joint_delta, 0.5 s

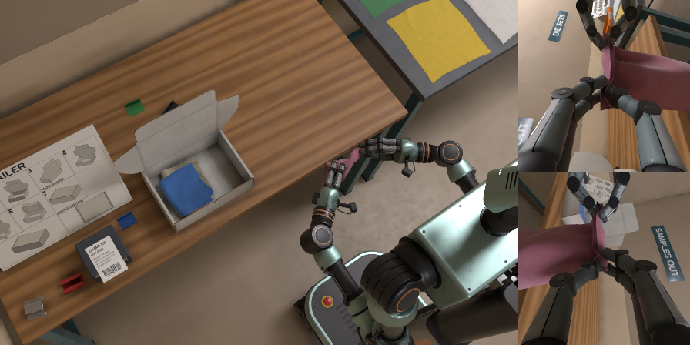R joints -27 -2 127 74 -55 -66, 409 -49 1009, 62 78 -10, 18 -1 98, 0, tips 0 -6 146, 12 5 147, -12 5 147. L joints -27 -2 126 74 -56 -65, 409 48 1008, 60 -79 -11, -18 0 -98, 0, tips 0 8 145, 12 -3 146, -12 -4 147. Torso joints 761. Base. Camera 76 652 2476, 28 -25 -93, -56 -83 6

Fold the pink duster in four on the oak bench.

R543489412456511538500t500524486i500481490m500482491 L542486412456511535500t500479488i500516492m500519490 B500500500
